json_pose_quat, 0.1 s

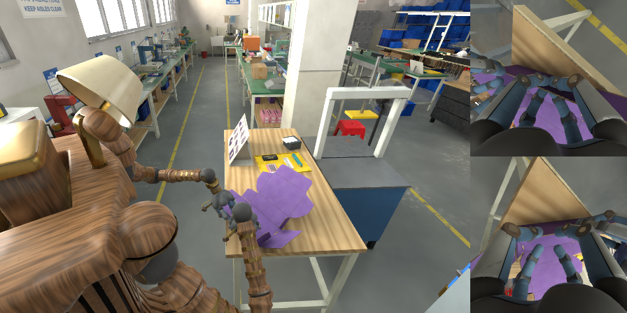R 518 -65 106, 31 34 -89, 52 72 46, 40, tips 0 -30 179, 30 0 179, 0 30 179, -30 0 179. L 525 51 62, 21 -54 -82, -67 53 -52, 3, tips 0 11 177, 11 1 177, 0 -11 176, -11 -3 177. Base. Camera 65 -664 1019, 46 70 -54, 83 -55 0
{"right": {"position": [0.518, -0.065, 0.106], "rotation": [0.098, 0.306, 0.922, 0.215], "gripper": 0.040, "thumb": [0.000, -0.030, 0.179], "index": [0.030, 0.000, 0.179], "middle": [0.000, 0.030, 0.179], "ring": [-0.030, 0.000, 0.179]}, "left": {"position": [0.525, 0.051, 0.062], "rotation": [0.008, 0.377, -0.875, 0.303], "gripper": 0.003, "thumb": [0.000, 0.011, 0.177], "index": [0.011, 0.001, 0.177], "middle": [0.000, -0.011, 0.176], "ring": [-0.011, -0.003, 0.177]}, "base": [0.000, 0.000, 0.000]}

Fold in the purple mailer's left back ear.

{"right": {"position": [0.524, -0.061, 0.086], "rotation": [0.100, 0.305, 0.922, 0.218], "gripper": 0.037, "thumb": [0.000, -0.028, 0.179], "index": [0.028, 0.000, 0.179], "middle": [0.000, 0.028, 0.179], "ring": [-0.027, 0.000, 0.179]}, "left": {"position": [0.525, 0.050, 0.058], "rotation": [0.013, 0.378, -0.876, 0.299], "gripper": 0.000, "thumb": [0.001, 0.000, 0.170], "index": [-0.020, -0.010, 0.153], "middle": [0.000, 0.019, 0.154], "ring": [0.021, 0.000, 0.154]}}
